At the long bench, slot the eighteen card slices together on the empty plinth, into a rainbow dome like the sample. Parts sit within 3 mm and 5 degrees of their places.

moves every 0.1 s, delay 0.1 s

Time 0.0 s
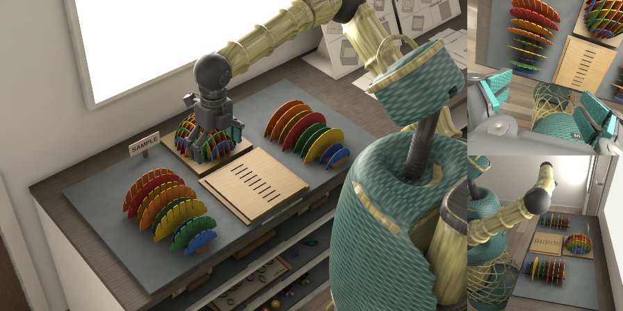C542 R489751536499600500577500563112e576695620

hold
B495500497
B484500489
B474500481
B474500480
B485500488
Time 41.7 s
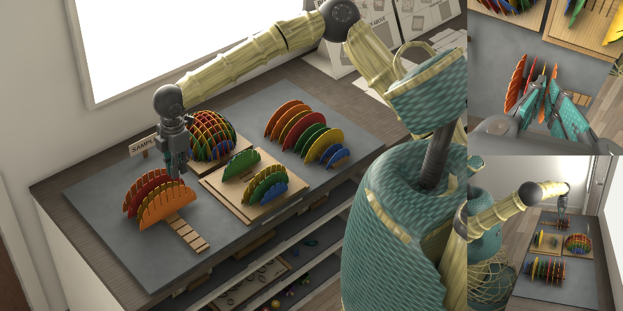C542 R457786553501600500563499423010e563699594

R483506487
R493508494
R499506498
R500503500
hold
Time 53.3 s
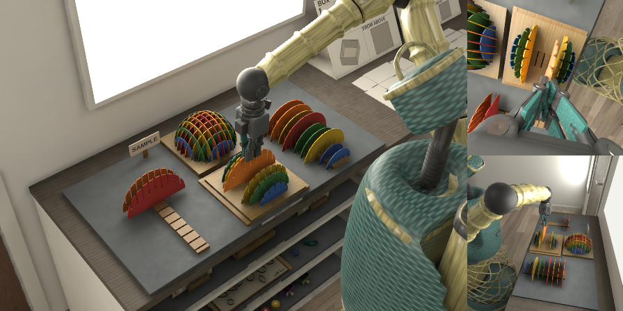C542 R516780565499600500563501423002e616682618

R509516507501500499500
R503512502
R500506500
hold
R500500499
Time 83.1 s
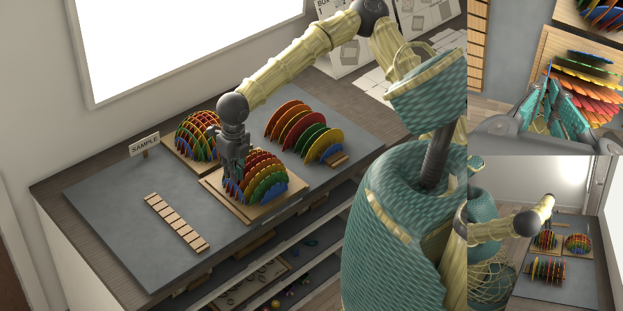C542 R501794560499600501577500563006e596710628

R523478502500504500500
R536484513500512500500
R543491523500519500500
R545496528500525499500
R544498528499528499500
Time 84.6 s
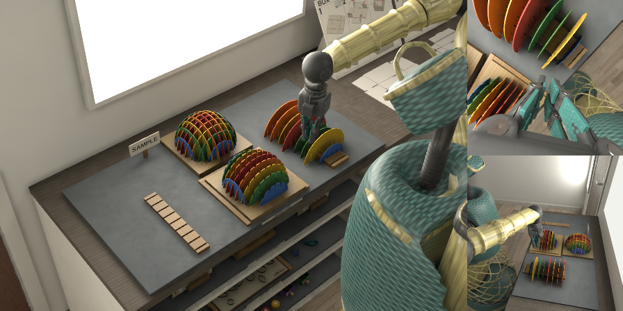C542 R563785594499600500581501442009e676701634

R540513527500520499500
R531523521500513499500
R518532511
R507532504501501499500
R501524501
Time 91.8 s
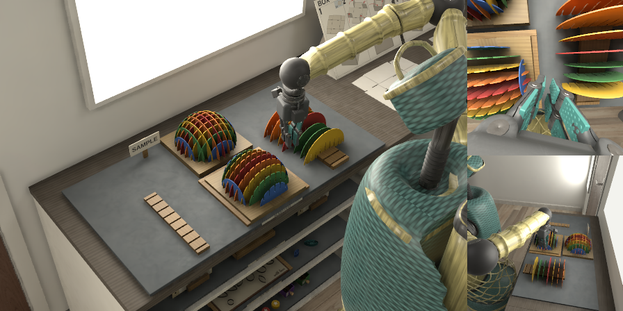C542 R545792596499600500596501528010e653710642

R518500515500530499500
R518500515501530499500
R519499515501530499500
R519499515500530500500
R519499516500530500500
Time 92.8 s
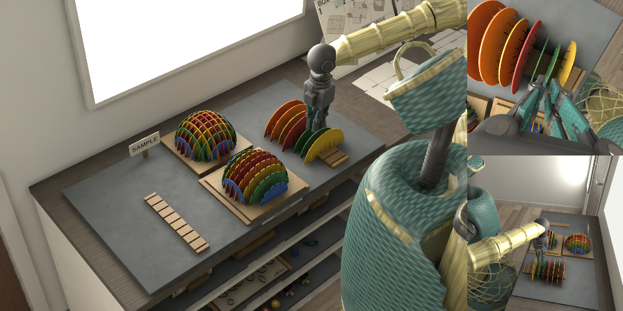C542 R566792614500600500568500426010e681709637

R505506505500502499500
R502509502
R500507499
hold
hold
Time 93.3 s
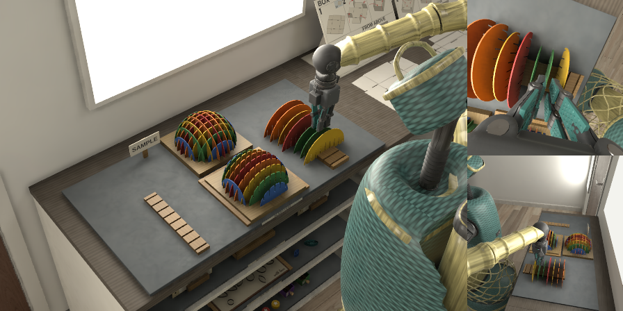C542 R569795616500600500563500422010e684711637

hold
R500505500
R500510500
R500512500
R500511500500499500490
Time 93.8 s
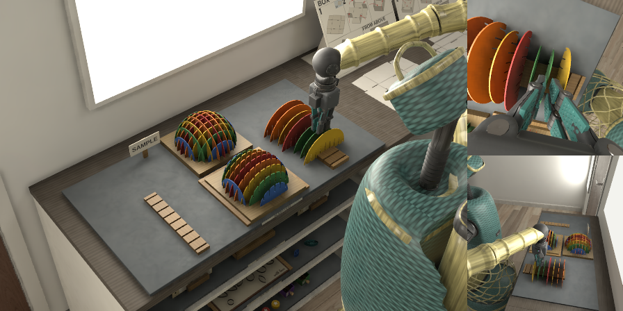C542 R569799616500600500563500422010e683712638

R500507499
hold
hold
R499501500
R499495500
R499487500
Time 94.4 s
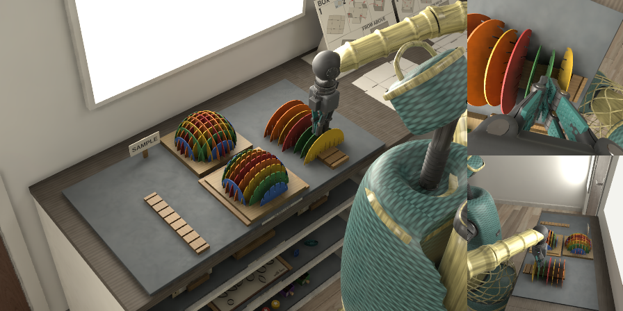C542 R569800616500600500564500423002e683713638

R500473500
R500461499
R497451497
R492448494500499500500
R482454486500493500500
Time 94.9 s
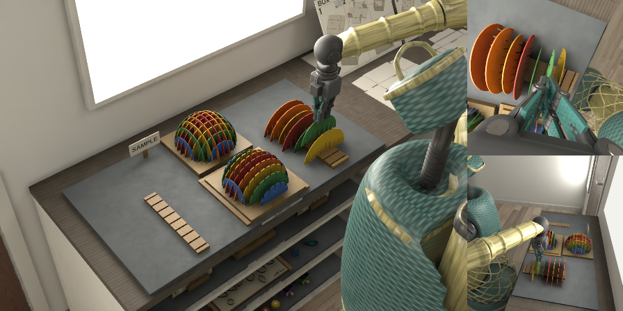C542 R568781616500600500564500423002e686704633

R472465477500486500500e471481497
R464479470500478499500e458485501
R461492467500473500500
R461499468500471500500
R463500469499470501500
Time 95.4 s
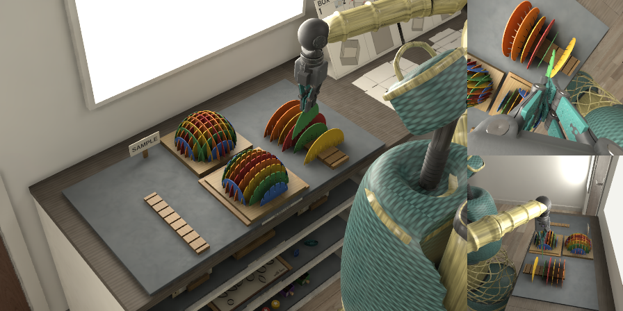C542 R554768604500600501584500445002e669697633

R463500470499469501500
R465501470500469501500
R465501470500470500500
R465500470500470500500
R464501470499470501500
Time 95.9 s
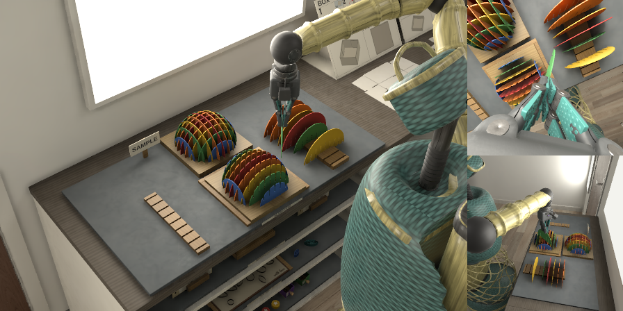C542 R534768587500600501600500499002e644696633

R463501470499470501500
R462500468500470501500
R461500466500472501500
R464502469500478500500
R471504475500485500500
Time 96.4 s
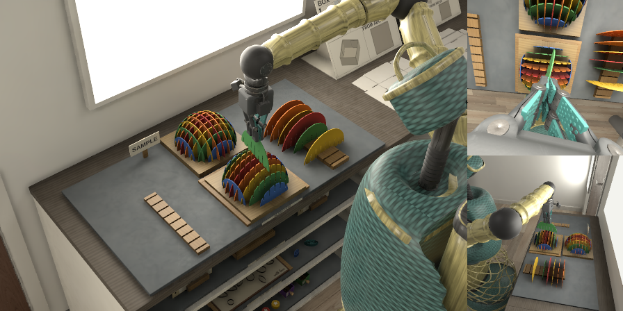C542 R514768570500600501585500552002e618699630

R482507484500493501500
R491510492
R497512498
R500511500
R501507500
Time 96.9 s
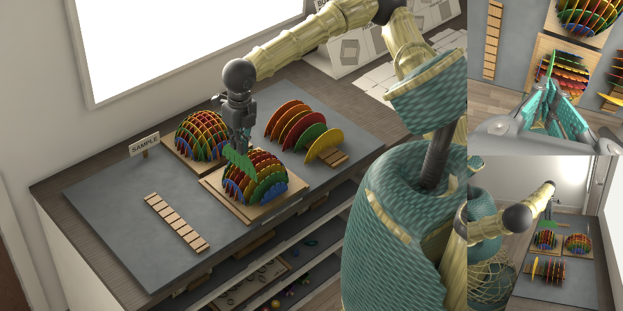C542 R505772563499600501577500564002e605701627

hold
hold
hold
R499503500
R499506500
R499508500
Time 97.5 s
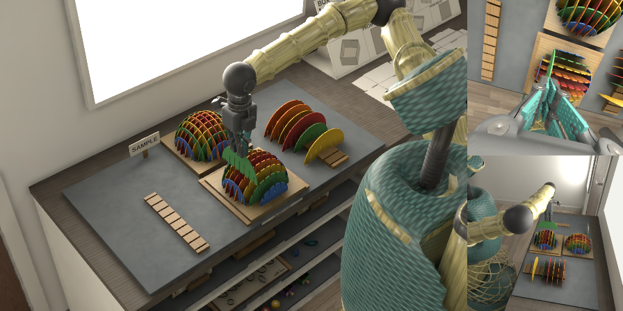C542 R505775563499600501577500563002e605702628

R499509500
R500512500
R500516500
R500520500
R500522500
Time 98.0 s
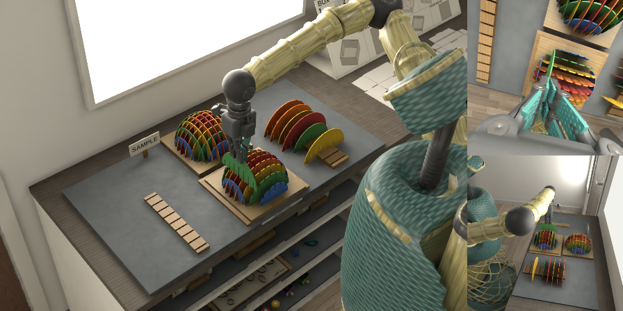C542 R505781563499600501577500563002e604705629

R500521499
R500518499
R500513500
R500508500
R500504499
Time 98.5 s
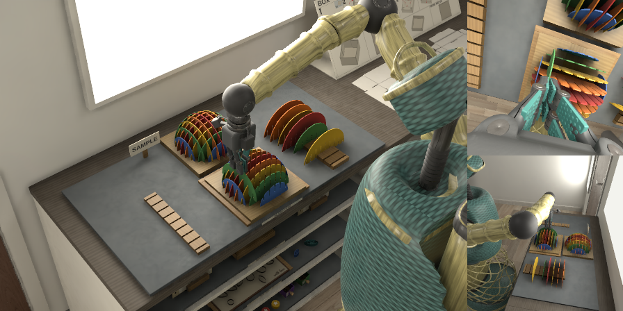C542 R505791563499600501577500563002e601709630

hold
R500500500
hold
R500499500500500500510
hold
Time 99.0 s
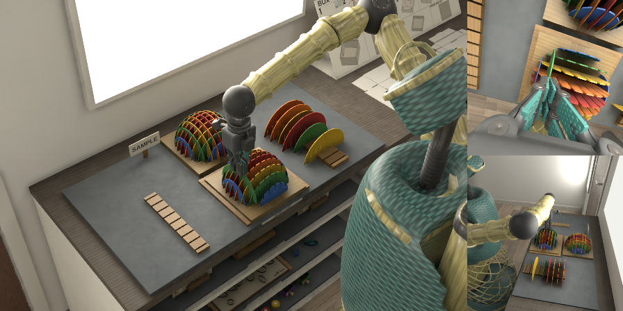C542 R505792563499600501577500563002e601709630

R500499500500500500504
R500495500
R501490501500500500494
R505489505
R511491511500502500500
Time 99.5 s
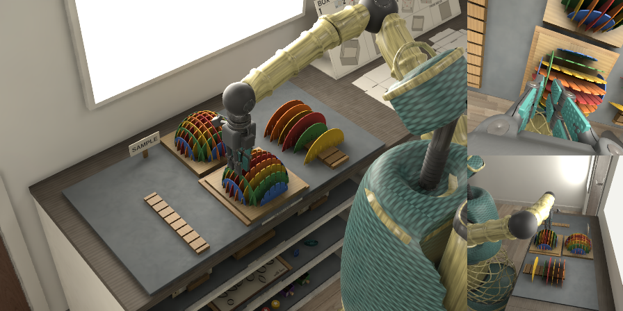C542 R505789564499600501577500563016e603708630

R519494521500511500500
R525497527500521500500
R527499529500527499500
R527500529500529499500
R525499528500530500500
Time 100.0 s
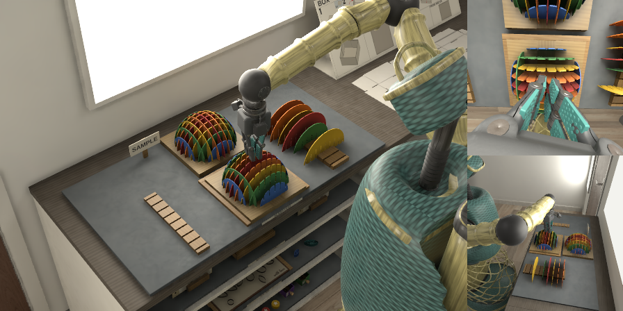C542 R517787576499600501593500536009e617705634

R525499526500531500500
R524500525500531499500
R523500525500530499500
R523500526500530500500
R524500526500530500500
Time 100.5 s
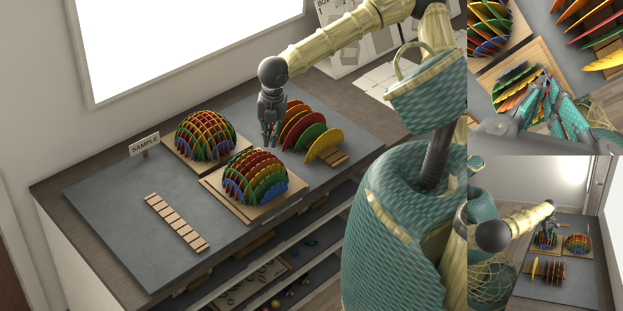C542 R531787592499600500596501473009e639701636

R525500526500530499500
R526501527500530499500
R530502529500530499500
R534504531500528499500
R537506534501518500500
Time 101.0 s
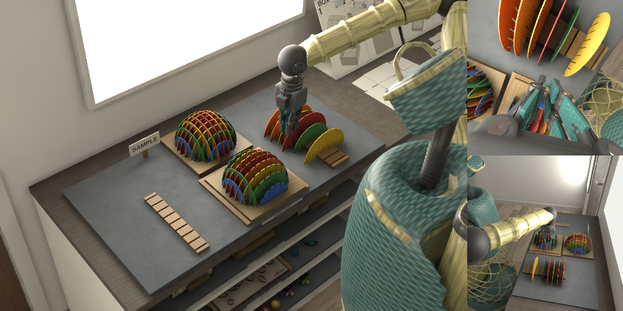C542 R545788605500600499571500430009e655700636

R538508535
R536510531
R531511525500500499500
R519511515
R508510506
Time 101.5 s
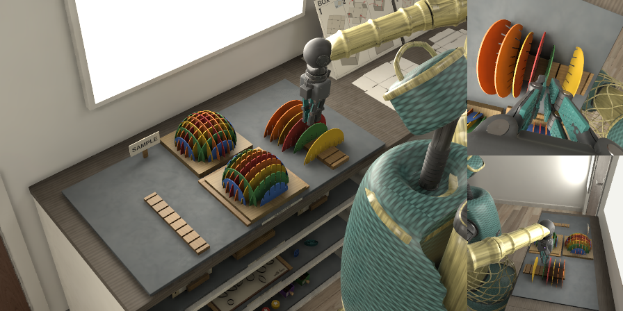C542 R564794622499600499563500422009e680708637

R501507501
R499503500
hold
hold
R500504499
R500509499
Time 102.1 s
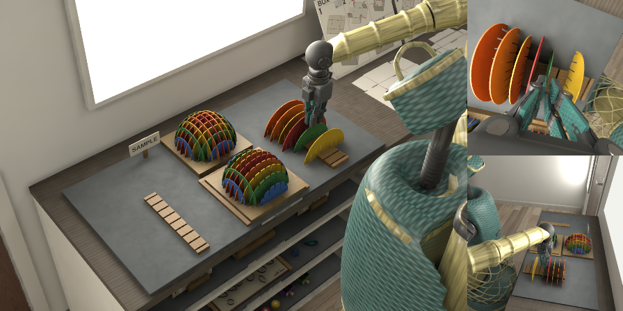C542 R564796622500600500563500422009e680709637

R500512500
R500511500500499500491
R500506499
R500502499
hold
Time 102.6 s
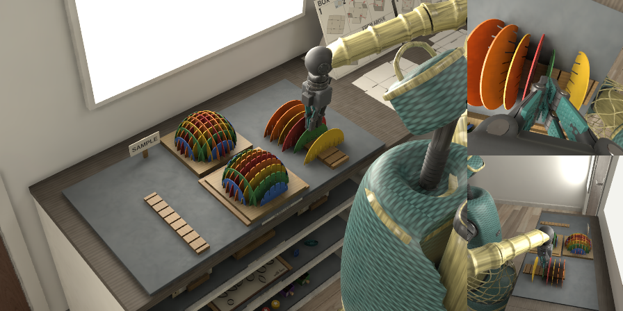C542 R564800622500600500564500423002e679710638

R499500500
R499495500
R499487499
R496477496e501493497
R491469492e496489496
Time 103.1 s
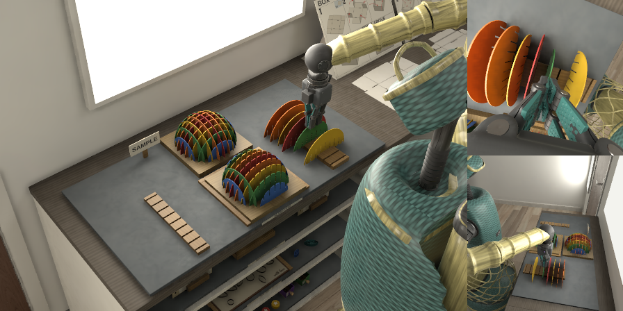C542 R564797622500600500564500423002e679710638

R484462487
R479458482
R476462479500494500500
R477471478500487500500
R480480480500480500500
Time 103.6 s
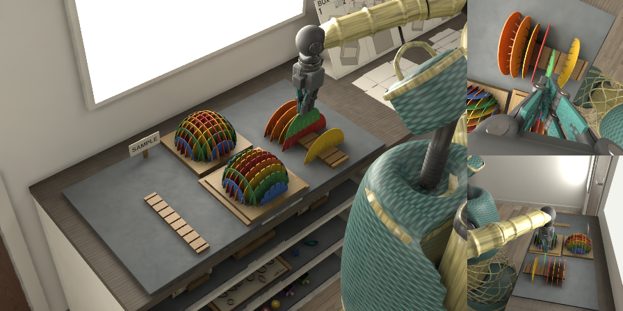C542 R553776612500600500571500429002e670698634

R483486482500474500500
R485490483500471500500
R485493483499470500500
R485496482499470501500
R486497483500471501500
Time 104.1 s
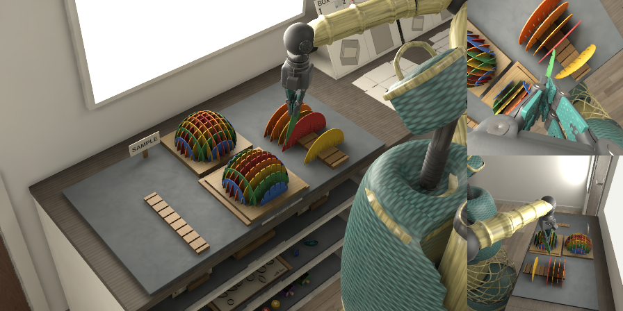C542 R546771604500600500595500469002e661698634

R487499483500471500500
R486499482500471500500
R485500482500471500500
R485500482500471500500
R485500481499471500500
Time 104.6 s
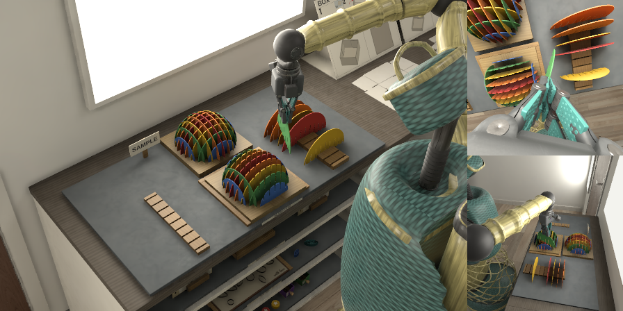C542 R538770594500600501597500523002e651700636

R485500480499472500500
R485500479500476500500
R485501480500481501500
R489503486500489501500
R495506494
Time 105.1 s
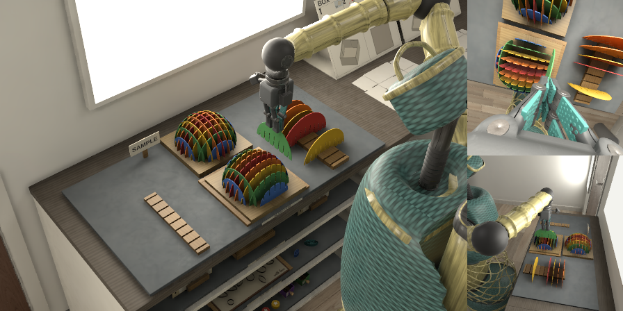C542 R530770584499600501578500563002e638702637

R499508498
R500510499
hold
R500502500
hold
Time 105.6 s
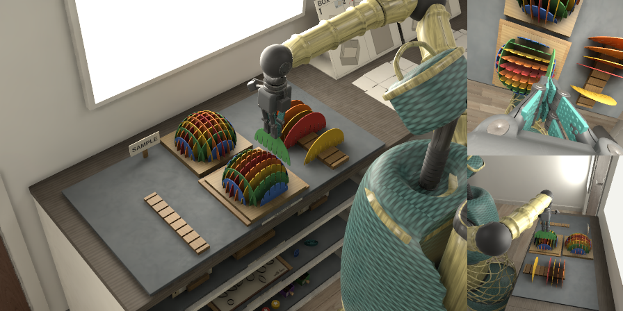C542 R529774583499600501577500563002e636703637

hold
R499503500
R499506500500500499500
R500508500
R500510500
R500513499
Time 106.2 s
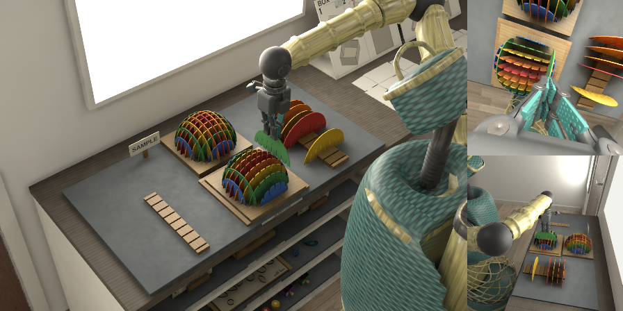C542 R529776583500600501577500563002e635704638

R500516499
R500519500
R500521500
R500520500
R500518500
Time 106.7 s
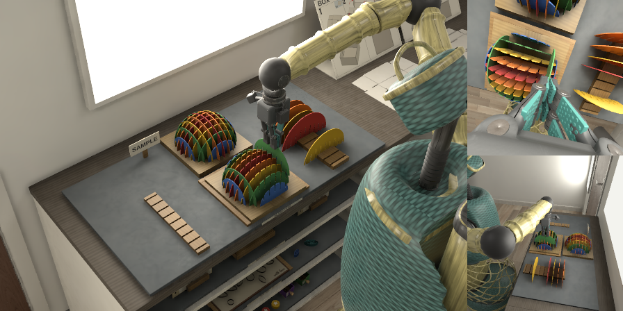C542 R529786583500600500577500563002e633708639

R500514499
R500509499
R500504500
hold
hold
